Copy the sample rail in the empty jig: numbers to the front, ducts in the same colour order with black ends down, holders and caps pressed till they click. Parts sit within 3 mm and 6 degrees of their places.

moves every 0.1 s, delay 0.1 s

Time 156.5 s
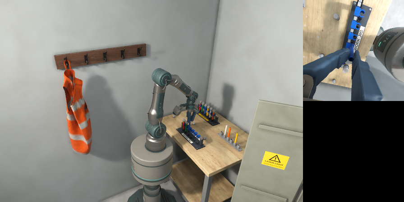C529 R577766632499600499411499454013e516642592

R499519499
R499513499
R499508499
R499506499
hold
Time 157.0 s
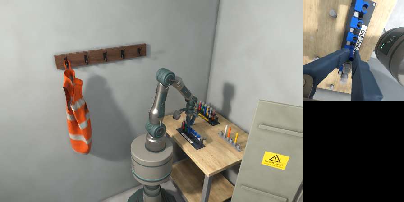C529 R577775632499600499411499454013e522643596

hold
hold
R499499499500500500510
hold
hold
hold
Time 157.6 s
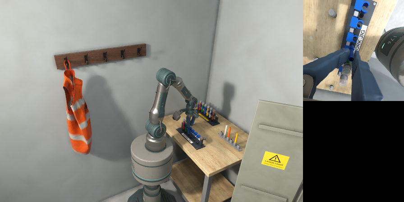C529 R577776632499600499411499454019e522643596

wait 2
R498499499
R497498499
R497489499
R498477499500499500515
R498460502500496500500
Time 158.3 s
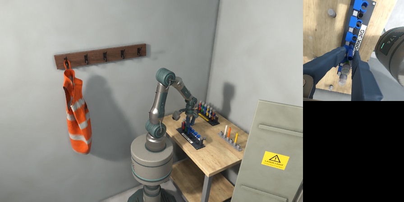C529 R577775632499600499411499454023e521643595

R496450509500492500500
R491453525500487500500
R486466541500482500500
R484487554500479500500
R482505559501478500500
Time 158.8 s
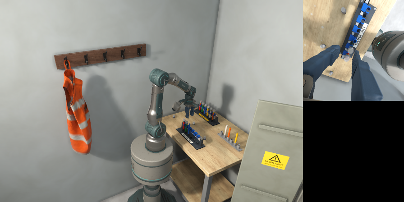C529 R574755641500600499420499440038e511642590

R481518559501476501500
R481524557501475501500
R482527555501474500500
R482528555501475500500
R482528555502475500500
